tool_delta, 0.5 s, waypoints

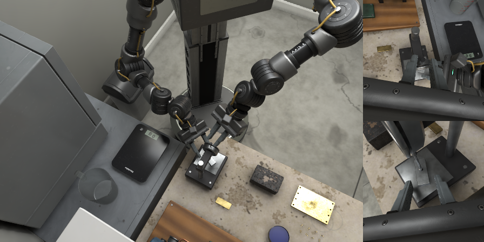R 28 1120 409, 42 69 -59, -81 0 -58, 43. L 59 951 387, -52 76 -40, -62 0 79, 24. Camera 1180, -5 90 44, 100 5 0

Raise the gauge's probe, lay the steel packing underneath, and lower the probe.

R487499404500500500500 L500501407500500500522
